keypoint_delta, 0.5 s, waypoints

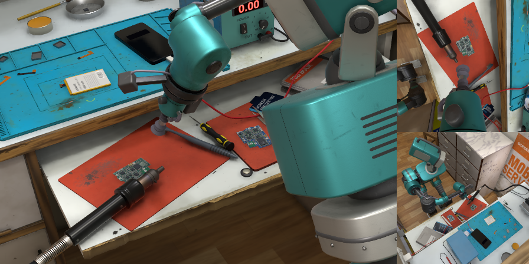R -110 655 866, -46 88 15, -44 -37 82, 40. Camera 772, -4 61 79, 100 7 0

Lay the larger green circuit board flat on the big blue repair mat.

R423562533568512481558536483
